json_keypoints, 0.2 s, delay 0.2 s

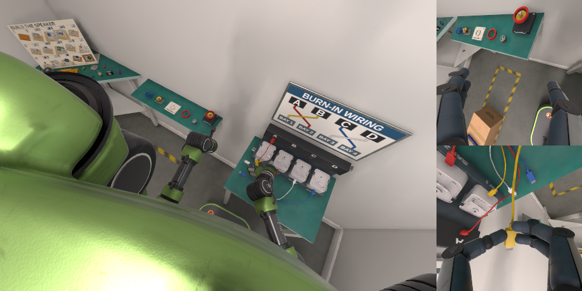R 428 -11 177, 48 38 -79, -75 65 -14, 7, tips 0 -11 127, 12 12 130, -12 15 131. L 416 291 181, 38 51 -77, 19 -86 -48, 126, tips 0 75 145, 12 -74 147, -12 -74 147. Base. Camera 85 28 998, 38 20 -90, 46 -89 0
{"right": {"points": [370.0, -56.6, 271.9, 438.1, -20.0, 179.1, 417.6, -2.2, 175.2], "thumb": [0.0, -11.3, 126.6], "index": [11.5, 11.7, 129.6], "middle": [-11.5, 14.7, 130.8]}, "left": {"points": [370.8, 228.9, 274.0, 429.8, 227.9, 146.5, 401.8, 353.2, 216.3], "thumb": [0.0, 75.2, 145.4], "index": [11.5, -74.0, 146.6], "middle": [-11.5, -74.0, 146.6]}, "base": [0.0, 0.0, 0.000]}

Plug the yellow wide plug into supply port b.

{"right": {"points": [423.4, -107.1, 290.1, 478.0, -77.9, 186.8, 466.9, -61.3, 187.6], "thumb": [0.0, 1.6, 118.3], "index": [11.5, 0.6, 123.6], "middle": [-11.5, 1.2, 123.4]}, "left": {"points": [371.0, 229.2, 273.8, 430.0, 228.2, 146.3, 402.0, 353.4, 216.1], "index": [11.5, -74.1, 146.5], "middle": [-11.5, -74.1, 146.5]}, "base": [0.2, 0.0, 0.000]}
